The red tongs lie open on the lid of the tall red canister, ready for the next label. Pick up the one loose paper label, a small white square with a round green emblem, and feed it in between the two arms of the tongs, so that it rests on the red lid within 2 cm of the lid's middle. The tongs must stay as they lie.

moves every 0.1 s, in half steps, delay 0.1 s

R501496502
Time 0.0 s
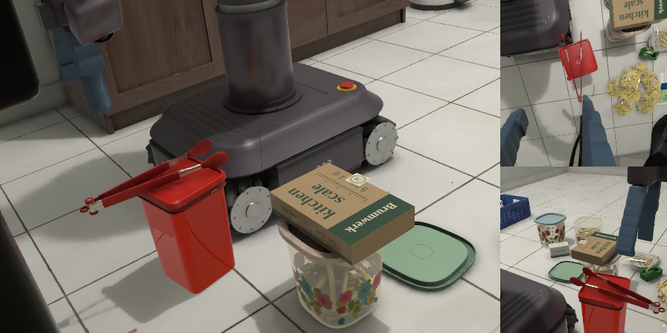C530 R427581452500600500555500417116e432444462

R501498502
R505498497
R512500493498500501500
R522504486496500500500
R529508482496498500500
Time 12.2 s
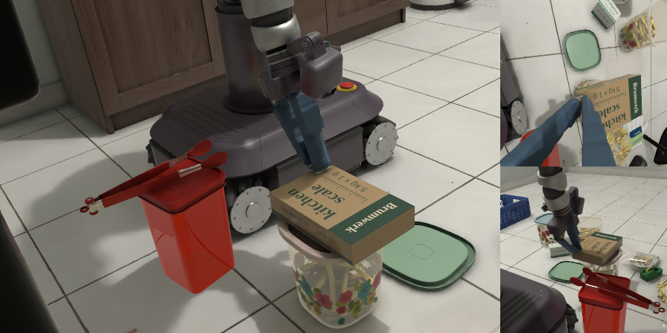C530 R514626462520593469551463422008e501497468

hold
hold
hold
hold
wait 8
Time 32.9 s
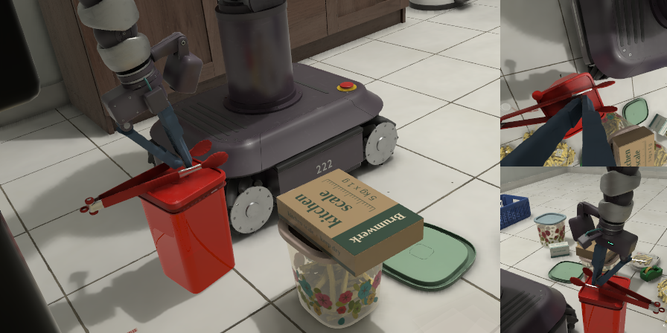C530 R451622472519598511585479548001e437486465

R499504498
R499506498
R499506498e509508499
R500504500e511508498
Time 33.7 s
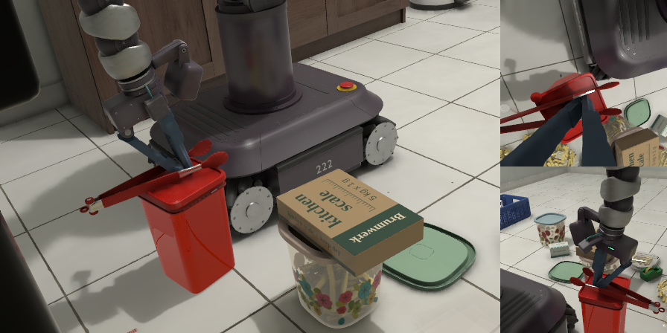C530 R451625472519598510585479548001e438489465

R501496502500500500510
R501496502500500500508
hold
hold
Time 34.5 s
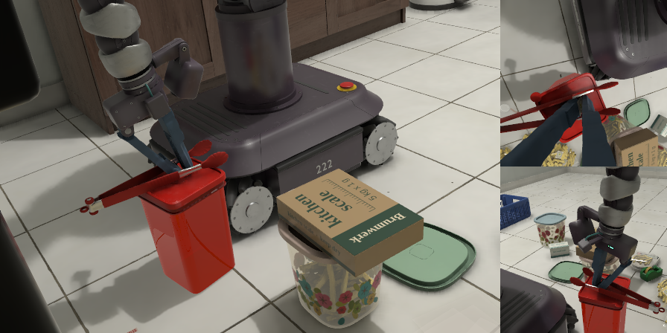C530 R451624472518598510585479548008e438489465

R499480498
R500478500
R501476502
R500474504
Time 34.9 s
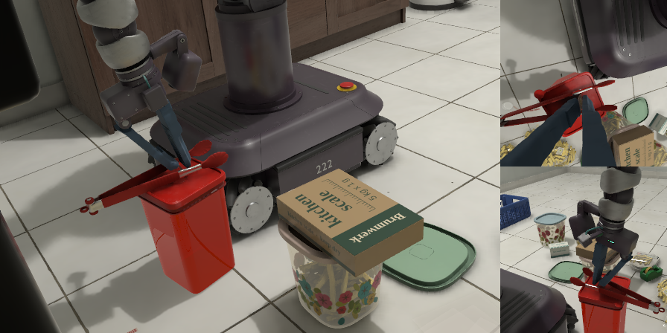C530 R451620472518598510585479548008e437485464

R500468504
R501462502
R499454498500500500517
R500450500
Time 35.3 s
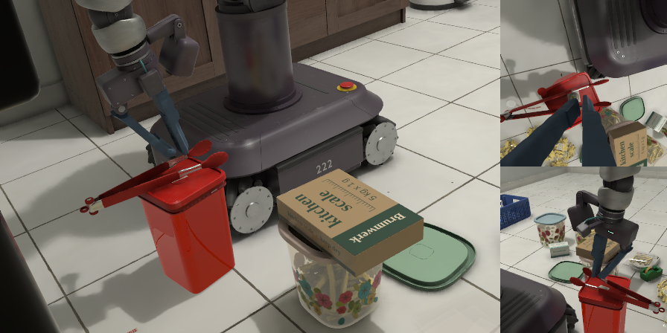C530 R451613472518598510585479548009e436478463

R503446505502500499535
R501442502
R501444502500500500535
R503450505
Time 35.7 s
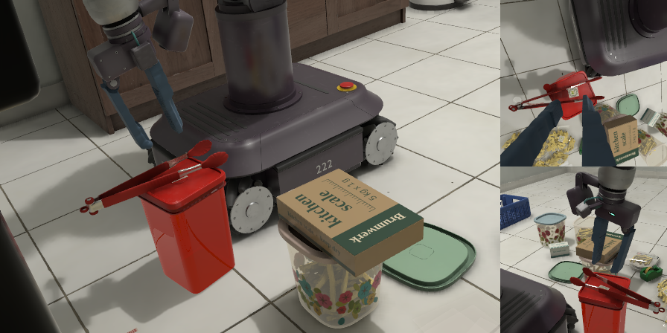C530 R451602472518598510585479548051e435467462

R503458501502498499533
R502468503
R500478504502500499527
R499486503
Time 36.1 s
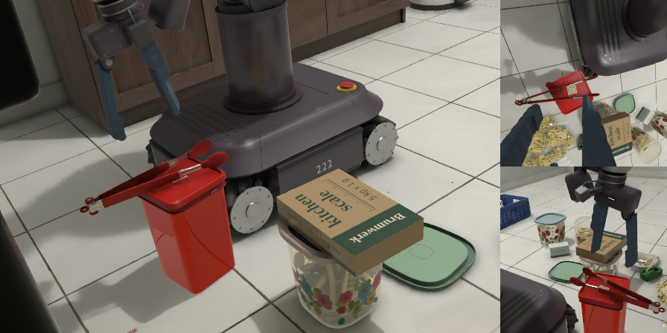C530 R451594472518598510585479549094e435458462

R501492502
hold
hold
hold
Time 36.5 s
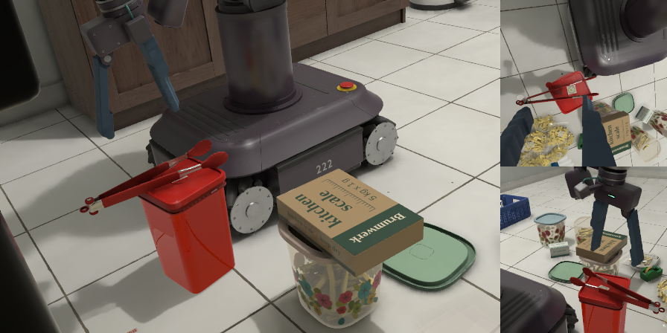C530 R451593472519598510585479548107e434457462

hold
hold
hold
hold
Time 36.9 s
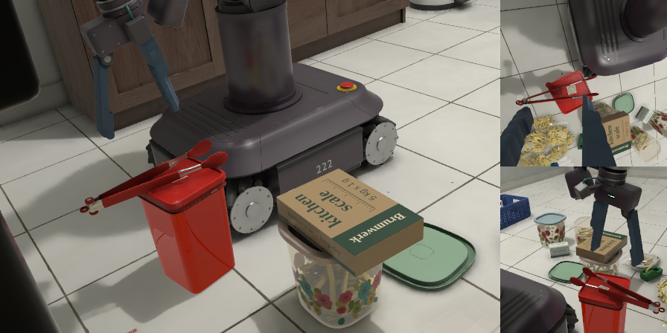C530 R451593472519598510585479548107e434457462

hold
hold
hold
hold
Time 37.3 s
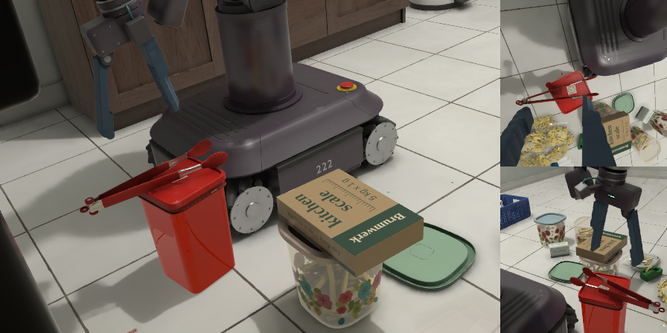C530 R451593472519598510585479548107e434457462

done
